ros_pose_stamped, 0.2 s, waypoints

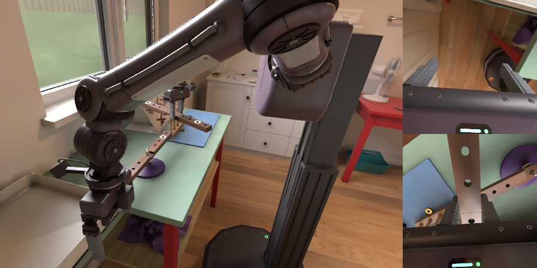R 439 -110 188, 0 0 -100, 49 87 0, 36. L 424 464 155, 0 0 -100, 0 -100 0, 110. Base. Camera 212 782 568, 11 -89 -45, -98 -16 7
right_pose: {position: {x: 0.4395, y: -0.1105, z: 0.1877}, orientation: {x: -0.254, y: -0.967, z: 0.000, w: 0.002}}
right_gripper: {position: 0.0355}
left_pose: {position: {x: 0.4238, y: 0.4636, z: 0.1551}, orientation: {x: 1.000, y: 0.000, z: -0.001, w: 0.001}}
left_gripper: {position: 0.1100}
base: {forward: 0.0000, left: 0.0000, turn_left: 0.000}

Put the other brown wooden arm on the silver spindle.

right_pose: {position: {x: 0.4698, y: -0.0280, z: 0.1749}, orientation: {x: -0.085, y: -0.996, z: 0.001, w: -0.001}}
right_gripper: {position: 0.0256}
left_pose: {position: {x: 0.4237, y: 0.4635, z: 0.1552}, orientation: {x: 1.000, y: 0.000, z: 0.000, w: 0.000}}
base: {forward: 0.0000, left: 0.0001, turn_left: 0.000}
